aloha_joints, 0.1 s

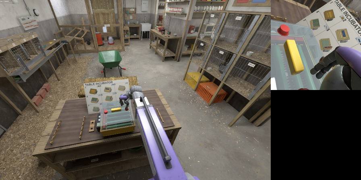R joints 2 95 50 23 -66 -41, 657 53 1044, -2 0 -100, 82 56 -2, 32, tips 15 24 123, 23 71 123, 7 71 123, -8 32 78, -18 32 70. Torso joints 704. Base. Camera 37 146 1696, 75 -23 -62, -29 -96 0
[0.042, 1.650, 0.050, 0.401, -1.157, -0.710, 0.34, 0.015, 0.024, 0.123, 0.023, 0.071, 0.123, 0.007, 0.071, 0.123, -0.008, 0.032, 0.078, -0.018, 0.032, 0.070, 0.704, 0.000, 0.000, 0.000]

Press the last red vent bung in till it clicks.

[0.045, 1.642, 0.048, 0.410, -1.142, -0.720, 0.37, 0.014, 0.022, 0.123, 0.023, 0.071, 0.123, 0.007, 0.071, 0.123, -0.009, 0.031, 0.077, -0.018, 0.033, 0.070, 0.703, 0.000, 0.000, 0.000]
